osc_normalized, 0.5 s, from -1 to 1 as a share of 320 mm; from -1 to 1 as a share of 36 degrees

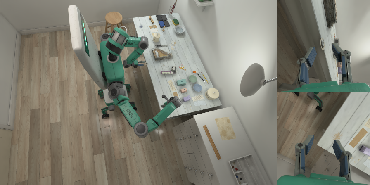R 417 -447 233, -9 24 -97, 94 35 0, 50. L 403 158 13, 97 -2 -22, 22 0 97, 42. Base. Camera 4 -739 1441, 16 35 -92, 97 -25 7

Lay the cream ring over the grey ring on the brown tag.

[0.000, 0.000, 0.000, 0.000, 0.000, 0.000, 0.14, 0.011, -0.001, -0.001, 0.008, -0.060, 0.002, 0.28, 0.000, 0.000, 0.000]
